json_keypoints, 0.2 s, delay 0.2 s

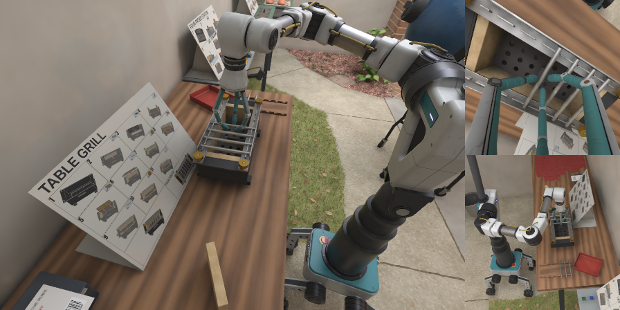R 558 -6 987, 0 0 -100, -13 99 0, 24, tips 0 -19 200, 16 10 199, -16 9 199. Base. Camera 362 583 1462, 22 -68 -70, -94 -34 3
{"arm": {"points": [558.3, -6.0, 1106.5, 561.3, -27.7, 986.5, 555.4, 16.3, 986.6], "thumb": [0.0, -18.6, 199.8], "index": [16.3, 9.6, 199.4], "middle": [-16.0, 9.0, 199.4]}, "base": [0.0, 0.0, 0.000]}

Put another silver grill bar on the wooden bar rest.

{"arm": {"points": [558.4, -6.0, 1106.7, 560.8, -22.9, 986.6, 556.2, 11.5, 986.7], "thumb": [0.0, -14.7, 199.8], "index": [12.3, 7.6, 199.4], "middle": [-12.0, 7.0, 199.4]}, "base": [0.0, 0.1, 0.000]}
